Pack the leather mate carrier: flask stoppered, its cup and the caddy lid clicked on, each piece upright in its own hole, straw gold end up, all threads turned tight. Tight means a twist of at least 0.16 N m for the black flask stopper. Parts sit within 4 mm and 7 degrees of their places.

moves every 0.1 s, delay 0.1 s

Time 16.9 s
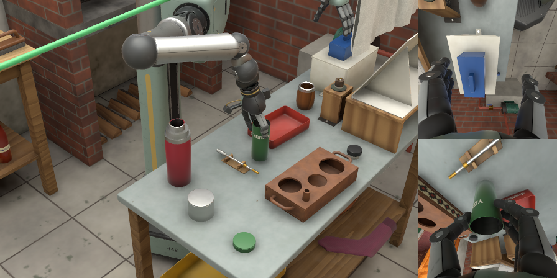C536 R538756616524597509464500593051t500463645i523520646m500531646r477525647e450675591 L611723738500600500430500572126t500576645i523426647m500426647r477426647e575647803

R526474461501493496500e512483502
R528474459502490495500e515482502
R529473458503488494500e519483501
R528474458503486492500e524481502
R528475457504483491500
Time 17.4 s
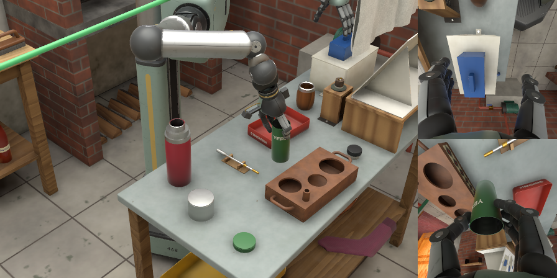C536 R552743596528594518451499587051t500463645i523520646m500531646r477525647e457668592 L611723738500600500430500572126t500576645i523426647m500426647r477426647e575648803

R528479457505482492500
R527489459505484493500
R525499463505486493500
R519508471503490495500
R513513479501495497500
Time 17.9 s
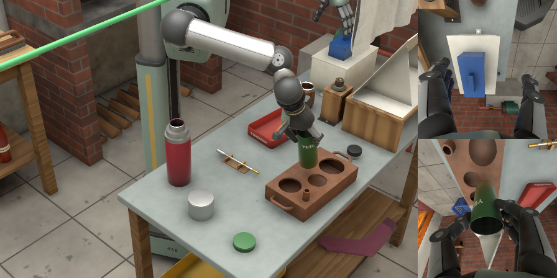C536 R568735575532587537426499567051t500463645i523520646m500531646r477525647e479659594 L612724738500600500430500572126t500576645i523426647m500426647r477426647e575647803

R507512487501498498500
R503508494
R501504498
R500501499
Ri500491498r500484495
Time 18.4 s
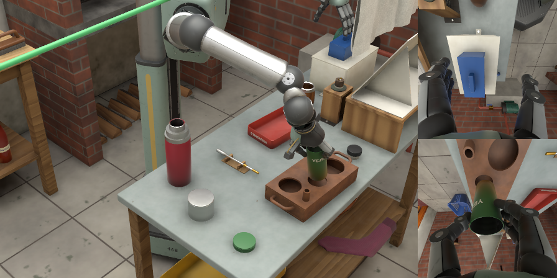C536 R573741568532586540422499563051t500463645i523520646m500531646r477525647e489662593 L611723738500600500430500572126t500576645i523426647m500426647r477426647e575647803

hold
R499499501
hold
hold
hold
R500505501
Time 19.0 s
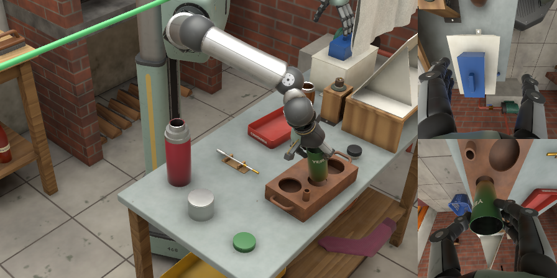C536 R573741567533586540423500563051t500463645i523520646m500531646r477525647e489662593 L611723738500600500430500572126t500576645i523426647m500426647r477426647e575647803

R501511500500500501500
R500512500
R499509501
R498504501
R497500500
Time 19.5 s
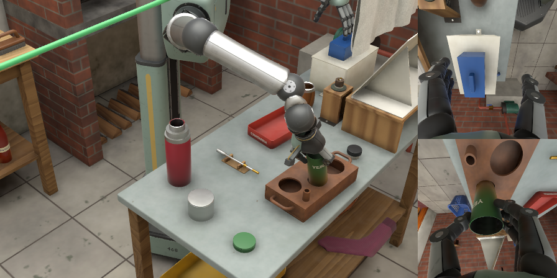C536 R574746567532586540423499563051t500463645i523520646m500531646r477525647e490665592 L612724738500600500430500572126t500576645i523426647m500426647r477426647e575647803

hold
R498499500
R498501500
R499502501499500501500
R503501506495500504500
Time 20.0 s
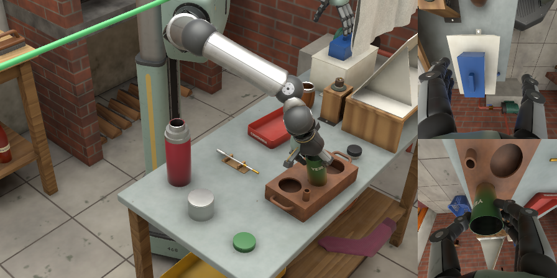C536 R573747566532586540423499563051t500463645i523520646m500531646r477525647e490665592 L611723738500600500430500572126t500576645i523426647m500426647r477426647e575647803

R507498511491500508500
R510496514489500509500
R510498514488500509500
R508500511490500508500
R505501508494500506500
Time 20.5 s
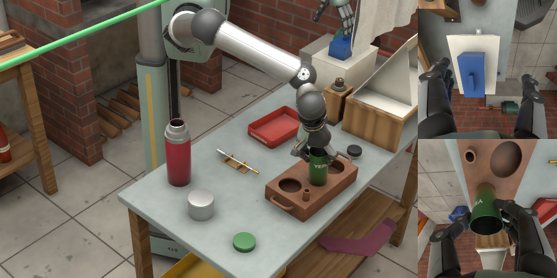C536 R577748571520594526423499564051t500463645i523519646m500531646r477525647e497658597 L612724738500600500430500572126t500576645i523426647m500426647r477426647e575647803

R502501505497500503500
R500499503
hold
R499498501
R499500501
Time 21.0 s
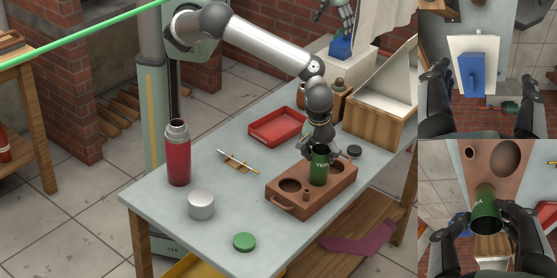C536 R578748573515597521423498564051t500463645i523519646m500531646r477525647e501656600 L611723738500600500430500572126t500576645i523426647m500426647r477426647e575647803

R499504501
R499510501
R499515501
R499516501
R499512501
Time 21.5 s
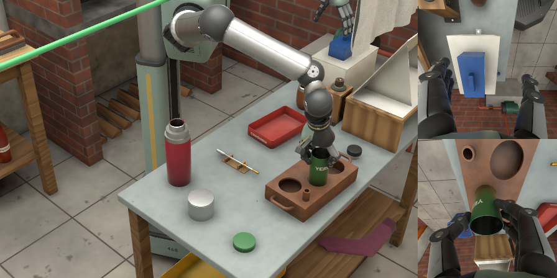C536 R578754573515597521423498564051t500463645i523519646m500531646r477525647e502659598 L611723738500600500430500572126t500576645i523426647m500426647r477426647e575647803

R499508502
R500503502
hold
hold
hold
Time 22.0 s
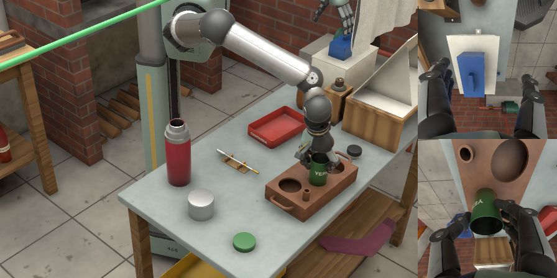C536 R578757573515597520423499564050t500463645i523519646m500531646r477525647e502660598 L611723738500600500430500572126t500576645i523426647m500426647r477426647e575647803

Rt500512498i500496499m500495499r500492498
R498501501t500499500i500499500m500499500r500499500
R498500501i500501500m500501500r500501500
R498498501
R499492501t500501500i500502500m500501500r500501500
R499484501t500499500i500502500m500502500r500501500
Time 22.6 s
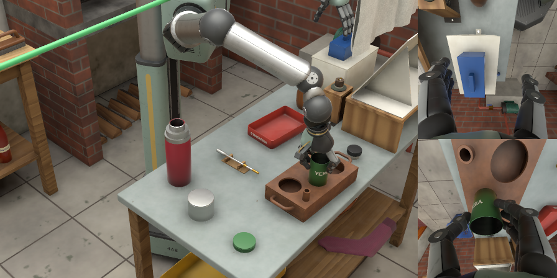C536 R578756573515597521423498564054t500461645i523521646m500533646r477527647e502660598 L612724738500600500430500572126t500576645i523426647m500426647r477426647e575647803

R500474501t500496500i500506500m500505500r500505500
R499469502t500491500i500514500m500508500r500513499
R499472502t500490500i500517500m500509500r500516499
R500480501t500494500i500516500m500506500r500511499
R500490501t500499500r500505500
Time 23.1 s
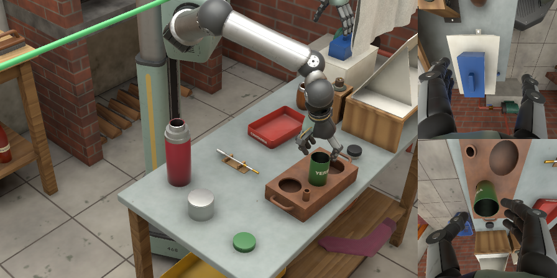C536 R578744573515597520423499564070t500453645i523535647m500541646r477540647e501654601 L611723738500600500430500572126t500576645i523426647m500426647r477426647e575647803

R499497501i500505500
Rt500503500
Rt500503500
Rt500503500
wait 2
R500498502
hold
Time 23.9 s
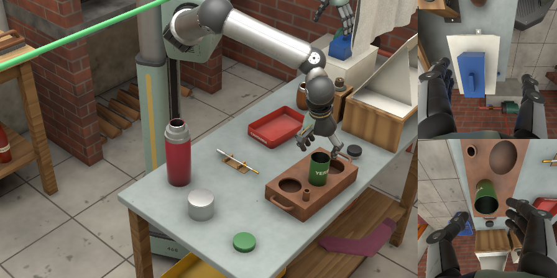C536 R578743573515597521423498564069t500456645i523542647m500542646r477542647e501653602 L611723738500600500430500572126t500576645i523426647m500426647r477426647e575647803

hold
hold
R493503496t500497500i500504500m500504500r500503500
R486509489499500500500t500493500i500507500m500507500r500507500
R476515480498500501500t500490500i500510500m500510500r500510500
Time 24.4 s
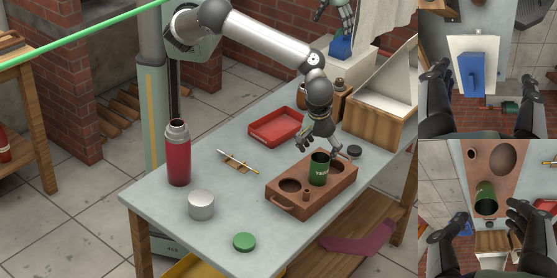C536 R577744571515597520423498564072t500455645i523544647m500544646r477544647e501653601 L612723738500600500430500572126t500576645i523426647m500426647r477426647e575647803

R468519474497500502500
R462520469496500503500e491511491
R459520467495500503500
R459519465495500504500
R459517465495500504500
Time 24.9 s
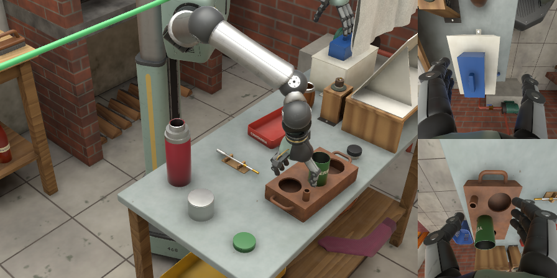C536 R558755555511598514423499564089t500446645i523552647m500552646r477552647e495658597 L611723738500600500430500572126t500576645i523426647m500426647r477426647e575647803

R459517465495500504500
R458517465494500504500
R458517465494500504500
R459518466495500504500
R462520468496500503500
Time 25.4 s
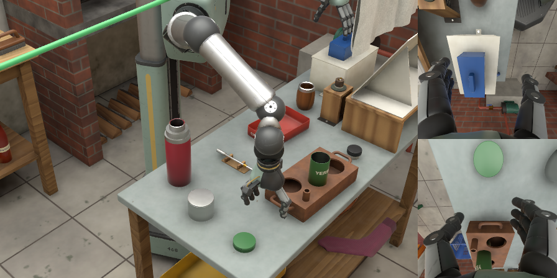C536 R536765534504600505423500564089t500446645i523552647m500552646r477552647e491663593 L611723738500600500430500572126t500576645i523426647m500426647r477426647e575647803

R466521472496500503500
R475516481
R485511489498500501500
R493505495
R496502498
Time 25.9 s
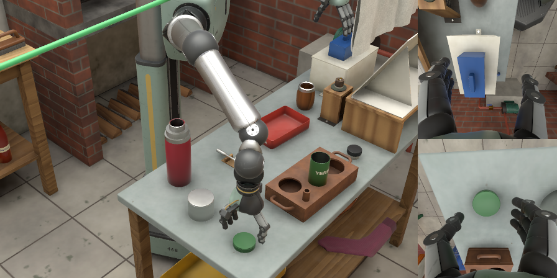C536 R523775522500600501423500564089t500446645i523552647m500552646r477552647e491672590 L611723738500600500430500572126t500576645i523426647m500426647r477426647e575647803

R498500501499500500500
hold
hold
hold
R500508500t500507500i500497500m500496500r500497500
R500518500t500509500i500495500m500495500r500495500
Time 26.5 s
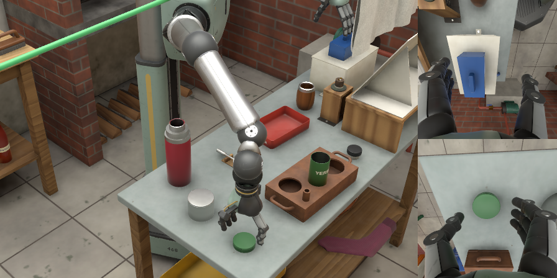C536 R523775521500600500423500564089t500446645i523552647m500552646r477552647e491673589 L611723738500600500430500572126t500576645i523426647m500426647r477426647e575647803

R499521500t500507500m500495500
R499517501t500502500i500495500m500495500r500495500
R499509501i500495500m500495500r500495500
Ri500495500m500495500r500495500
Rt500502500i500495500m500495500r500495500
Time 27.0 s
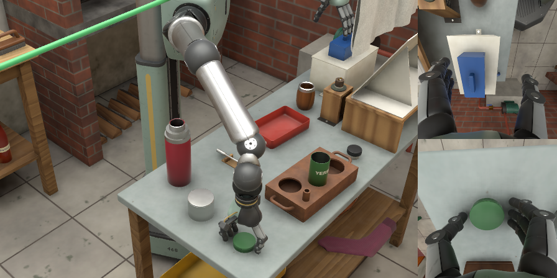C536 R523784521500600500423500564076t500452645i523546647m500546646r477547647e492678588 L611723738500600500430500572126t500576645i523426647m500426647r477426647e575647803

Rt500503500i500495500m500495500r500495500
Rt500504500i500495500m500495500r500495500
Ri500495500m500495500r500495500
Rt500505500i500495500m500495500r500495500
Rt500505500i500495500m500495500r500495500
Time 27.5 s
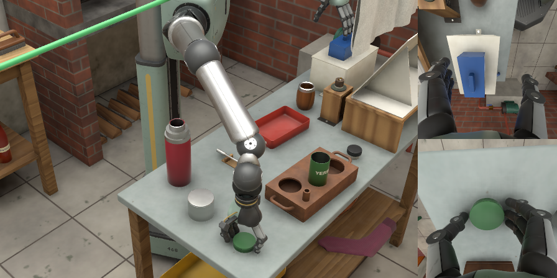C536 R523784521500600500423500564066t500455645i523540647m500539646r477541646e492678588 L611723738500600500430500572126t500576645i523426647m500426647r477426647e575647803

Rt500505500i500495500m500495500r500495500
Rt500501500i500495500m500500501r500495500
Rt500499500i500495500r500495500
Ri500495500r500495500
Ri500495500r500495500
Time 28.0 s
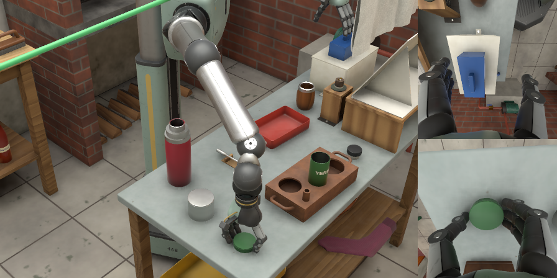C536 R523784521500600500423500563061t500458645i523533647m500537647r477535646e492678588 L611723738500600500430500572126t500576645i523426647m500426647r477426647e575647803

Ri500495500r500495500
Ri500495500r500495500
Ri500495500r500495500
Ri500495500r500495500
Rt500505499i500498499m500497499r500498499
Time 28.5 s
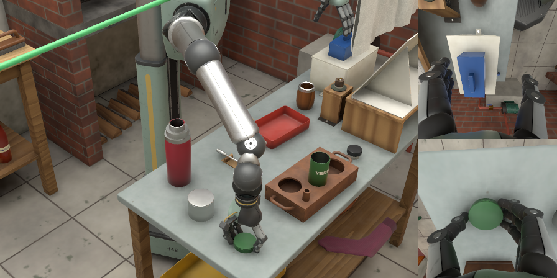C536 R523784521500600500423500563063t500456645i523527647m500537647r477529647e492678588 L611723738500600500430500572126t500576645i523426647m500426647r477426647e575647803

Rt500518497i500493498m500491498r500494498
Rt500530494i500488496m500485497r500488497
Rt500532492i500485496m500485497r500485496
Rt500532492i500483495m500483497r500483496
R500498502r500482496
R504491505
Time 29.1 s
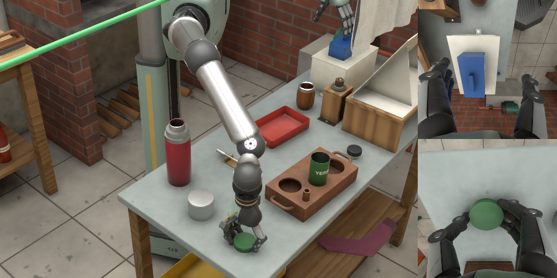C536 R523784521500600500423500564057t500460644i523526646m500535646r477528646e492678588 L611723738500600500430500572126t500576645i523426647m500426647r477426647e575647803

R509483510
R520476519
R529472528501500499500
R535470534502500498500
R537470536503500498500
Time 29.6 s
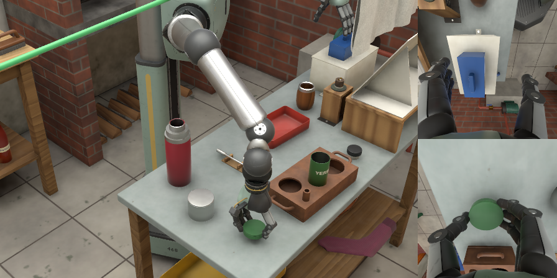C536 R531775529501600500423500563057t500460644i523525646m500534646r477528647e492670591 L611723738500600500430500572126t500576645i523426647m500426647r477426647e575647803

R537469535504500497500e506485508
R537467535505500496500
R535466534505500496500
R535464534505500496500
R535465534506500496500
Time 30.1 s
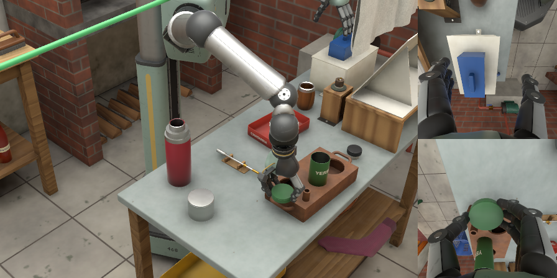C536 R551758547507600507423501564057t500460644i523525646m500534646r477528647e493659596 L611723738500600500430500572126t500576645i523426647m500426647r477426647e575647803

R535466533506500495500
R534472532506500495500
R531478530505500496500
R527486527504500497500
R523492523503500498500
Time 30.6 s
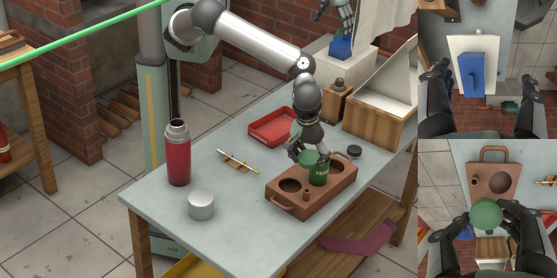C536 R570743565514598517423500564057t500460644i523525646m500534646r477528647e497653600 L611723738500600500430500572126t500576645i523426647m500426647r477426647e575647803

R516496516
R509497510
R504498506500500499500
R502499504
R501499502500500499500
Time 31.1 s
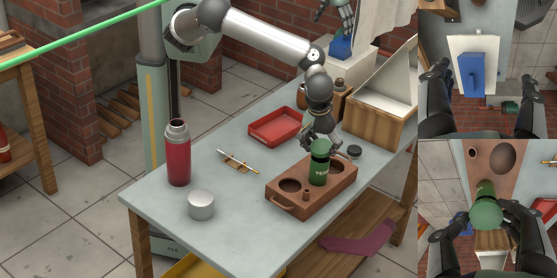C536 R578741573516597519423500564057t500460644i523525646m500534646r477528647e500653602 L611723738500600500430500572126t500576645i523426647m500426647r477426647e575647803

R500499502
hold
hold
R499498501
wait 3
R499504501
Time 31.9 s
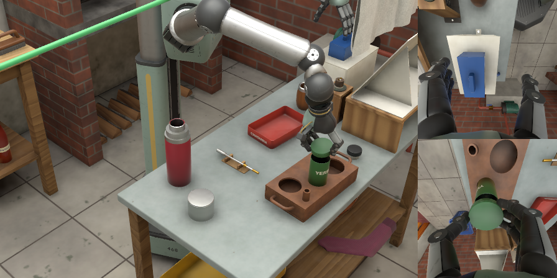C536 R578741573517597520423500564057t500460644i523525646m500534646r477528647e500653601 L611723738500600500430500572126t500576645i523426647m500426647r477426647e575647803

R499509501
R498510501501500500500
R498510501
R499508501
R499506501
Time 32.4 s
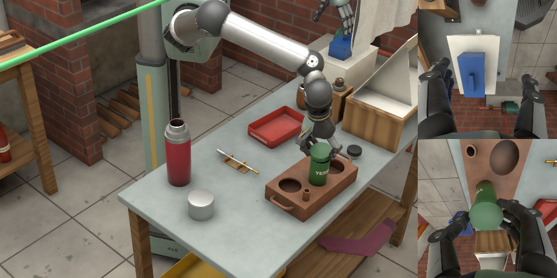C536 R578745573516597520423500564057t500460644i523525646m500534646r477528647e500655600 L611723738500600500430500572126t500576645i523426647m500426647r477426647e575647803

R500503502
R501501503
R501499504
R500499503
R500501502
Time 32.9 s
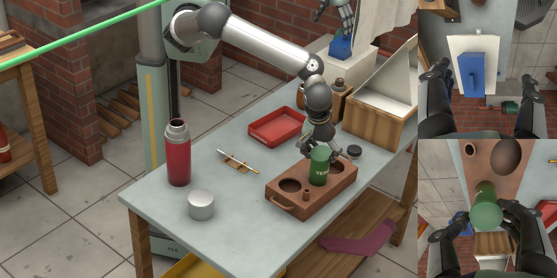C536 R579748573516597520423500564057t500460644i523525646m500534646r477528647e500656600 L611723738500600500430500572126t500576645i523426647m500426647r477426647e575647803

R500503502499500500500
R500502503495500504500
R500500503491500507500r500482494
R501500504490500509500
R501501504490500509500e525497513
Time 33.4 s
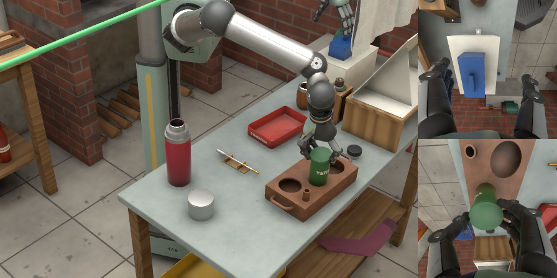C536 R579749574511598514423500564057t500460644i523525646m500534646r477528647e504654602 L611723738500600500430500572126t500576645i523426647m500426647r477426647e575647803

R501501502491500507500e520501509
R500501501494500505500
R499500501497500503500
hold
hold
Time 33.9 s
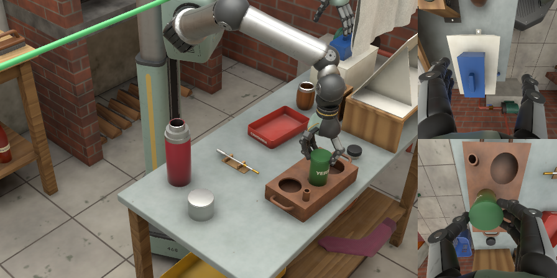C536 R579750574500600501423499564057t500460644i523525646m500534646r477528646e512653607 L612723738500600500430500572126t500576645i523426647m500426647r477426647e575647803

R498502501e501506497
R499505501e501509495
R499505501e502509495
R499504501e502507497
R499506501
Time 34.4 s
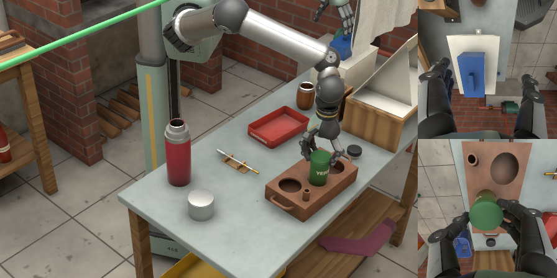C536 R579752574500600501423500564057t500460644i523525646m500534646r477527646e512655605 L611723738500600500430500572126t500576645i523426647m500426647r477426647e575647803

R499507501
R499507501500500500500
hold
hold
R499508501
hold
R499509501r500484497
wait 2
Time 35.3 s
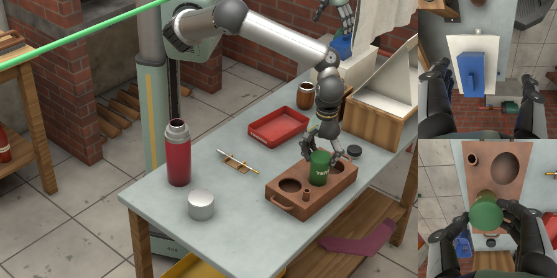C536 R579752574500600500423500564057t500460644i523525646m500534646r477527646e512656605 L611723738500600500430500572126t500576645i523426647m500426647r477426647e575647803

R498502501
R498495501
R499488500
R499482501
R499480502
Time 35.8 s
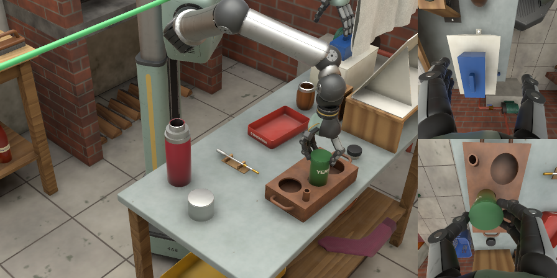C536 R579749574500600501423499564057t500460644i523525646m500534646r477528647e512655606 L612724738500600500430500572126t500576645i523426647m500426647r477426647e575648803

R499484502e502499501
R499490501e502503499
R499495500e503504499
hold
hold
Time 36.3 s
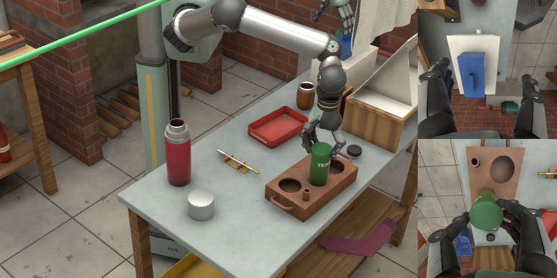C536 R579744574500600500423500564057t500460644i523525646m500534646r477528647e511654606 L612723738500600500430500572126t500576645i523426647m500426647r477426647e575647803

R499498502
hold
R499500501
R499505501
R499510502
R499514501
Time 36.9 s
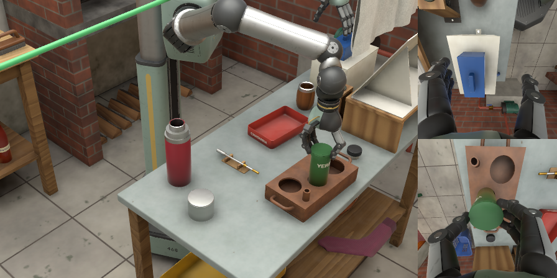C536 R579745574500600500423500564057t500460644i523525646m500534646r477528647e511654606 L611723738500600500430500572126t500576645i523426647m500426647r477426647e575647803

R499515501
R499512501
R499508502
R499503502r500483495
hold
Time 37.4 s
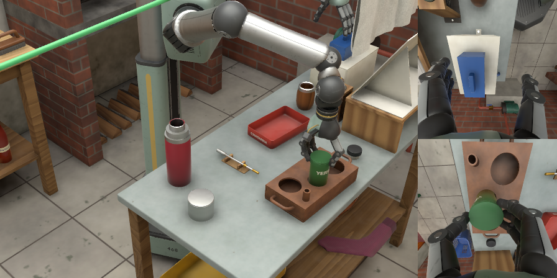C536 R579752574500600500423500564057t500460644i523525646m500534646r477528647e511657604 L611723738500600500430500572126t500576645i523426647m500426647r477426647e575647803

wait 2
R499501501t500516497i500492498m500491499r500491498
R499500501t500501500i500499500m500499500r500500501
Rt500499500i500501500m500501500r500501500
R499498501
R499489501t500501500i500501500m500501500r500501500
R499480501t500499500i500501500m500501500r500501500
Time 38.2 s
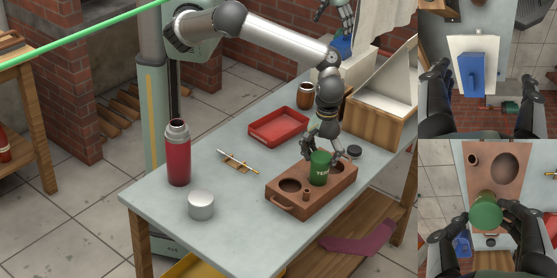C536 R579751574500600501423499564061t500457644i523527646m500536647r477529647e511657604 L612724738500600500430500572126t500576645i523426647m500426647r477426647e575647803

R499475501t500496500i500505500m500505500r500505500
R499476502t500492500i500514500m500509500r500513499
R499485502t500490500i500518500m500509500r500516499
Rt500494500m500506500r500512499
Rt500499500r500506500
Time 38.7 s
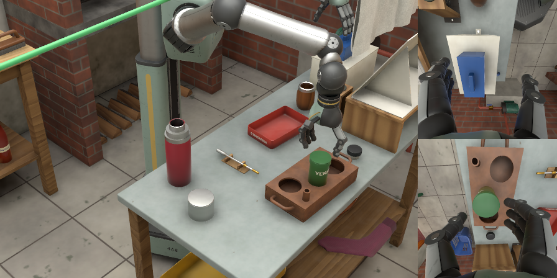C536 R579741574500600500423500564077t500450645i523541647m500544647r477542647e510652607 L611723738500600500430500572126t500576645i523426647m500426647r477426647e575647803

Rt500502500i500503500
Rt500503500
Rt500503500
Rt500501501i500503500m500502500r500503500
Rt500493502i500513500m500508501r500512500
Rt500483503i500537495m500518502r500537495
Rt500476500i500544490m500524500r500543490
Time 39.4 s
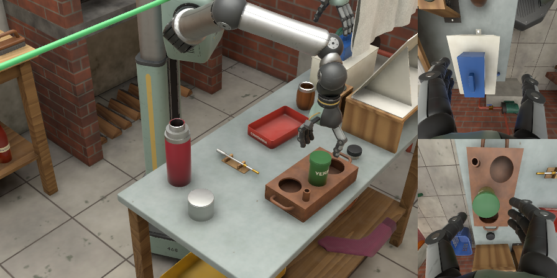C536 R579742574500600500423500564080t500450645i523550647m500548647r477550647e511652607 L611723738500600500430500572126t500576645i523426647m500426647r477426647e575647803

Rt500482500i500538486m500520499r500538486
Rt500490499i500521488r500523487
Rt500493498i500510493r500513490
Ri500505496
Ri500504496
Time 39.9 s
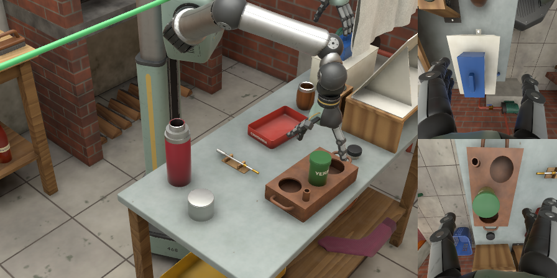C536 R579742574500600500423500564126t500428646i523598633m500574647r477599632e511652607 L611723738500600500430500572126t500576645i523426647m500426647r477426647e575647803

B498497500
Ri500502498 B493487500
R498499500 B487474501
B480462501
B475454501
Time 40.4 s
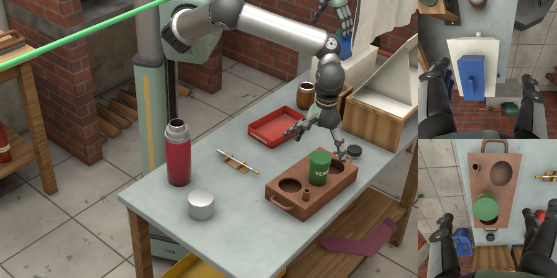C536 R576741571500600500423500564126t500424645i523602629m500574647r477602629e506652602 L608724735500600499430500572126t500576645i523426647m500426647r477426647e570647799

B473449501
B473449501
B476454501
B480461501
B486473500
